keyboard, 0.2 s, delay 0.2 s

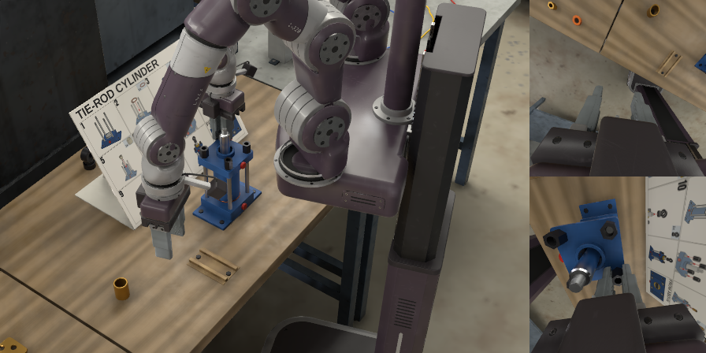R -93 1149 1395, 0 100 0, -83 0 55, 16. L -161 1019 953, 0 100 0, 29 0 96, 46. Base. Camera 1321, 0 67 74, 100 0 0

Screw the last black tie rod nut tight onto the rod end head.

R> d1 e25 x16
